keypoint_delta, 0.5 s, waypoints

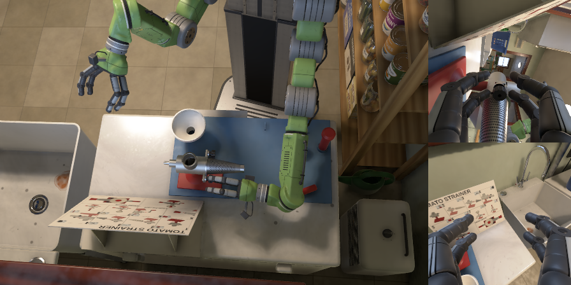R -430 1016 512, -45 58 -68, -84 0 55, 84, tips 18 -50 147, 18 50 147, -18 50 147, -18 -50 146. L -139 1293 323, -98 -1 19, -2 -99 -17, 31, tips 18 23 146, 18 -24 146, -18 -23 147, -18 24 146. Base. Camera 1424, -9 94 34, 99 10 0

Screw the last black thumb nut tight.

R500500500504500498496500503t500499500i500500500m500500500r500500500 L500506502499498488501492510i500500500m500500500r500500500 B500500500
